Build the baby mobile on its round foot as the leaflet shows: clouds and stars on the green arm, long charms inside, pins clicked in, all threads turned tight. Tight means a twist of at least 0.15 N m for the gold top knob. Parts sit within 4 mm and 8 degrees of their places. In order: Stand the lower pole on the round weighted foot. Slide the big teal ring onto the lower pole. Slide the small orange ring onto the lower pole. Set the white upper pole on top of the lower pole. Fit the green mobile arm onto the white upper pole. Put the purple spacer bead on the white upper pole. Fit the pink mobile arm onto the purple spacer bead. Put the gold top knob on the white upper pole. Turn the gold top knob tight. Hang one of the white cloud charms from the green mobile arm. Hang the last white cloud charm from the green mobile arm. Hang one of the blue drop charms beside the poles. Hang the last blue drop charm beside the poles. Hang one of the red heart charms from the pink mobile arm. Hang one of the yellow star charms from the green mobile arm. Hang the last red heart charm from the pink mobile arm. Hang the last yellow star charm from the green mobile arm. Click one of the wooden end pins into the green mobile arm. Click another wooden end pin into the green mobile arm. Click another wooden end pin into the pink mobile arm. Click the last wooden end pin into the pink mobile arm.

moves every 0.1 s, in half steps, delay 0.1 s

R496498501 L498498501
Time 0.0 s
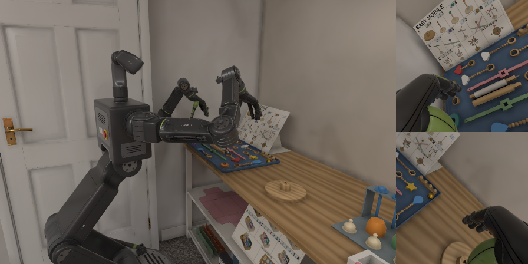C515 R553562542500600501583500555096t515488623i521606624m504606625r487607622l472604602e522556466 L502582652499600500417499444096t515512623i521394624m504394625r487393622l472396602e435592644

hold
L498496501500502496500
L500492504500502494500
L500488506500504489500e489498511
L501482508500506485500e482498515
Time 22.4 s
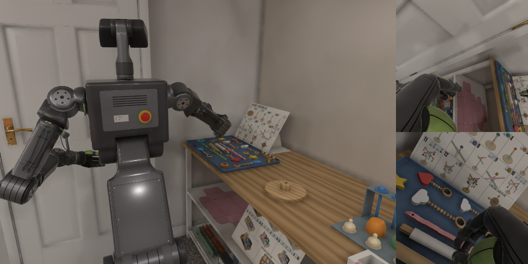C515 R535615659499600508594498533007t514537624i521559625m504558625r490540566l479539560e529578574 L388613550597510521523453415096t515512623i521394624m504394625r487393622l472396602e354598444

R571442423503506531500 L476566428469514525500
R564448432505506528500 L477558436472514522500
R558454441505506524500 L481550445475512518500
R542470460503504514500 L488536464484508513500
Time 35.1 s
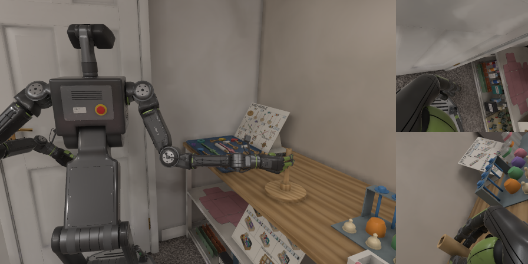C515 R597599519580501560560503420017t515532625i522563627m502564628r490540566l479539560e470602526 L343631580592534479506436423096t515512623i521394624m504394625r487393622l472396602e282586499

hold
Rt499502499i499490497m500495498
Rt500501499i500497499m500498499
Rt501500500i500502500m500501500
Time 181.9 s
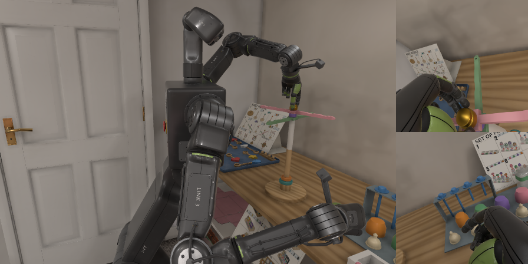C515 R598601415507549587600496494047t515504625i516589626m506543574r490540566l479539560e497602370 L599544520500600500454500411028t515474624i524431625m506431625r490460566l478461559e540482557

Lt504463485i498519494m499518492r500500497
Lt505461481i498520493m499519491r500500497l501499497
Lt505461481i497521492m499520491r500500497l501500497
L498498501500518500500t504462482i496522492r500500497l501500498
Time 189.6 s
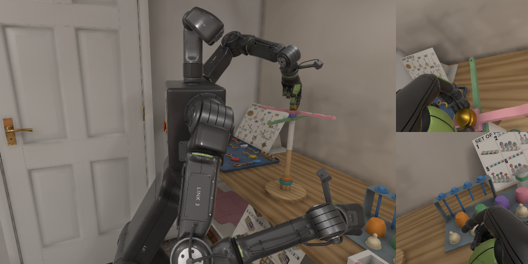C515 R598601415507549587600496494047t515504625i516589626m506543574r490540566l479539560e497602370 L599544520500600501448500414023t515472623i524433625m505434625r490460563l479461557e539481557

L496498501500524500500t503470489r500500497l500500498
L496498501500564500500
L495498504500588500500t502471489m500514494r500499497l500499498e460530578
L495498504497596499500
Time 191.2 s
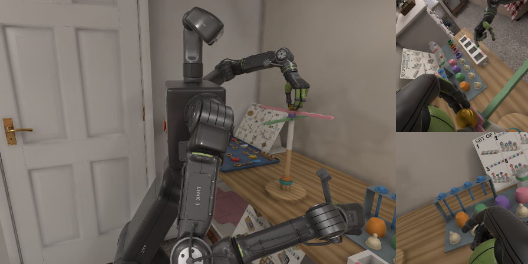C515 R598601416507549587600496494047t515504625i516589626m506543574r490540566l479539560e497602370 L598544521499600500476500597023t515472624i524434625m506434625r490457556l478458551e535512584

L498498501500596500500t502471489m499513494
L498496501500596500500
L497496499502578499500e554498440
L497496499502540499500
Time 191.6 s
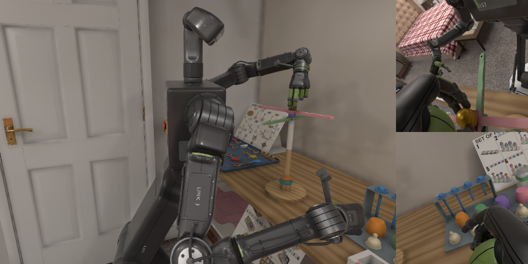C515 R598601416507549587600496494047t515504625i516589626m506543574r490540566l479539560e497602370 L598544521500600499547501588023t515472624i525434625m506434625r490457556l478458551e550515573

hold
hold
hold
hold
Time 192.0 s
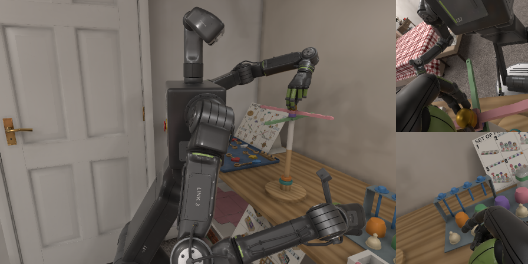C515 R598601415507549587600496494047t515504625i516589626m506543574r490540566l479539560e497602370 L598544521500600499562501578023t515472624i525434625m506434625r490457556l478458551e553514569

hold
hold
hold
L496494501
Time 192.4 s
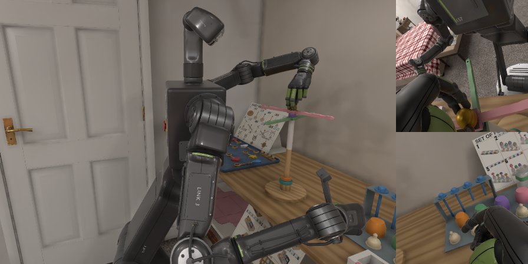C515 R598601415507549587600496494047t515504625i516589626m506543574r490540566l479539560e497602370 L599544521500600500562501579023t515472624i525434625m506434625r490457556l478458551e553514569

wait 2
Lt502476492i497513496m500511496
Lt500491498i499505499m500504499
Lt500501500i500499500m500499500
Lt500503500i501497500m500497500
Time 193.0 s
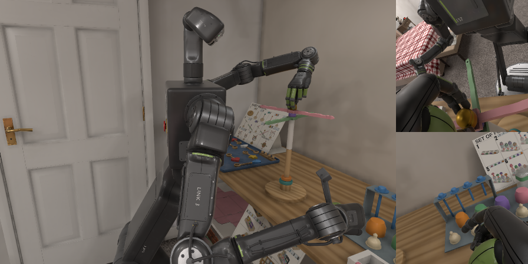C515 R598601415507549587600496494047t515504625i516589626m506543574r490540566l479539560e497602370 L598544521500600500562501579025t515473624i524434625m506434625r490457556l478458551e553514569

Lt500504500i500495500m500495500
Lt500507500i500493500m500493500r500502503l500501503
Lt500505500i499496500m500496500r500502506
Lt500502500m501498500r500502506l501503504
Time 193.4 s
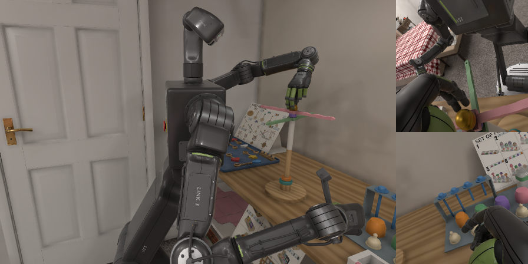C515 R598601415507549587600496494047t515504625i516589626m506543574r490540566l479539560e497602370 L598543521500600500562500579037t515479624i525427625m506427625r490459558l478459553e553514569

L498500501500496500500r500500502l501501504
L496500501500466500500r500500502l501501504
L496498501500430500500r500500502e455498550
L494496502500412500500l500500502
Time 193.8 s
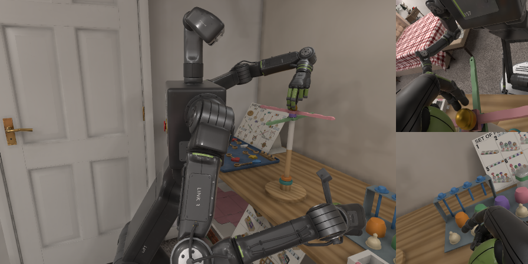C515 R598601415507549587600496494047t515504625i516589626m506543574r490540566l479539560e497602370 L599544520500600500547500588039t515480624i524426625m507427625r490460563l479461558e551514571

L494498502500408500500r500500502
L496498500499408498500r500500502l500500501e434488550
L499498498499408498500r500500502
L499498498497408499500
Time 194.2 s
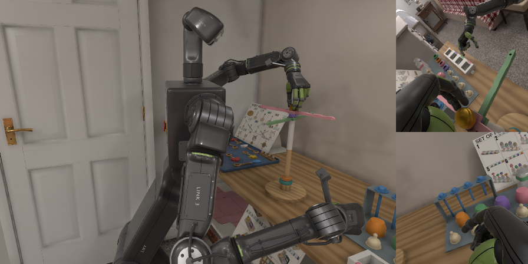C515 R598601416507549587600496494047t515504625i516589626m506543574r490540566l479539560e497602370 L598544521499600501481499598038t515480624i524426625m507427625r490460565l479461559e538513583

L497498499497408499500e446474521
L497496499499408498500
L497496497499408498500
L497498497500408500500e483452485
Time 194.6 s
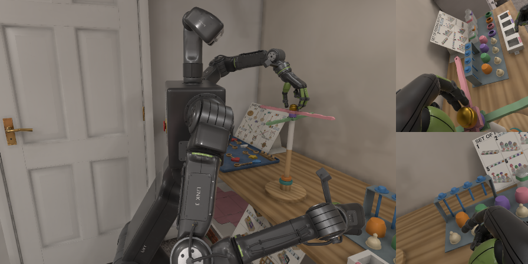C515 R598601416507549587600496494047t515504625i516589626m506543574r490540566l479539560e497602370 L598544521500600500422500563038t515480624i524426625m507427625r490460566l479461559e526507587

L499498498500408500500
L499498498500408500500
L499498498500408500500e520436447
L500498500500408500500
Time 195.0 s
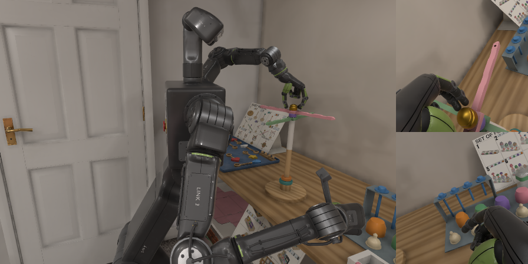C515 R598601416507549587600496494047t515504625i516589626m506543574r490540566l479539560e497602370 L598544520500600500400500500038t515480624i524426625m507427625r490460566l479461559e525496582

L498496501500406500500
L498498501500408500500e539448418
L497498499501412502500
L497498499501442502500
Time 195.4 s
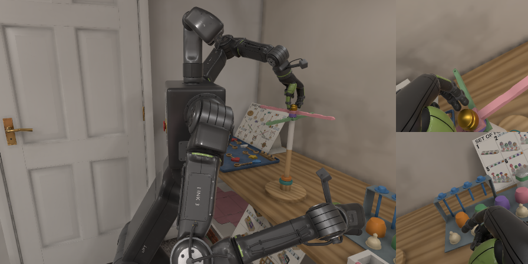C515 R598601415507549587600496494047t515504625i516589626m506543574r490540566l479539560e497602370 L599544520500600500423500436038t515480624i524426625m507427625r490460566l479461559e532484568

L497500499500478500500
L497500503500496500500
L495498504
Lt500496500i500505500m500505500
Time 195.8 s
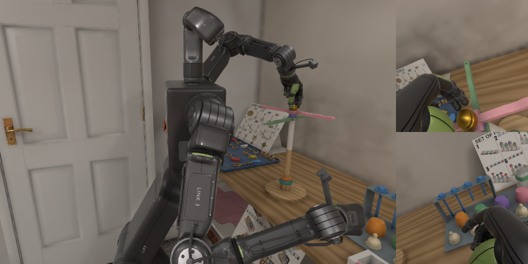C515 R598601415507549587600496494047t515504625i516589626m506543574r490540566l479539560e497602370 L599544520500600500436500423038t515480624i524426625m507427625r490460566l479461559e536481561

Lt500497500i500502500m500501500
Lt501484497i499507499m499507498r500500498l500499499
Lt500496500i500505500m500505500r500500501l501500500
Lt500498501i500501501r500500501
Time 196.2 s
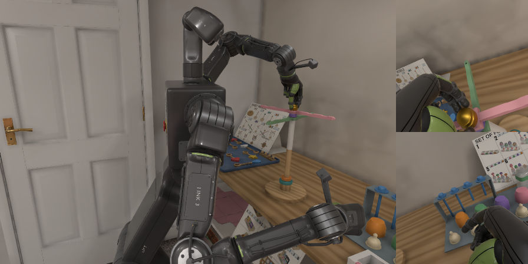C515 R598601415507549587600496494047t515504625i516589626m506543574r490540566l479539560e497602370 L599544520500600500436500423026t515472623i524431625m506431624r490460565l478461559e536481560

Lt501492498i499504499m500503499r500499500
Lt503474491i498511496m499509496r500500497l500500498
Lt505461482i498519493m499516492
Li498520493m499517492r500500497l501500497
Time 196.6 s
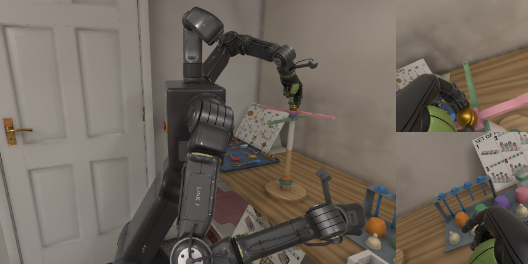C515 R598601415507549587600496494047t515504625i516589626m506543574r490540566l479539560e497602370 L599544520500600500436500424023t516471623i524432625m506433625r490460564l479461558e536481560

Lt504462482i497522493m500519492r500500497
L496498501500504500500t504463482r500500497l501500497
L496498501500532500500r500500497
L496498501500564500500r500500497l500500498
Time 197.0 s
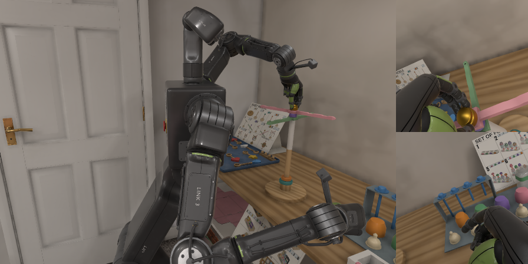C515 R598601415507549587600496494047t515504625i516589626m506543574r490540566l479539560e497602370 L599544520500600501432500426022t516470623i524432625m506433624r490460561l480461555e536481561

L497498503500580500500e463536570
L495498504500584500500t504464483i497521493m499518492r500499497l500499498
L496498501500584500500t504465484i497520493m499517493
L498498501497586499500t503466485e470554561
